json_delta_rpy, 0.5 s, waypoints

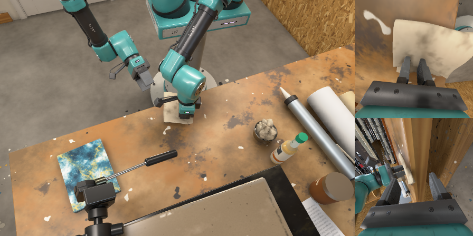R 454 -369 26, 87 29 -39, -37 -13 -92, 66. L 612 -262 17, 0 -1 -100, -95 30 -1, 19. Camera 1026 -462 804, -45 19 -88, 29 96 6

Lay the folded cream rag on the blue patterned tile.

{"right": {"position": {"x": 7.3, "y": 38.4, "z": -15.2}, "rotation": {"roll": 1.1, "pitch": -2.6, "yaw": -2.4}}, "left": {"position": {"x": -33.8, "y": -18.3, "z": -1.9}, "rotation": {"roll": 0.2, "pitch": 0.0, "yaw": 33.2}}}
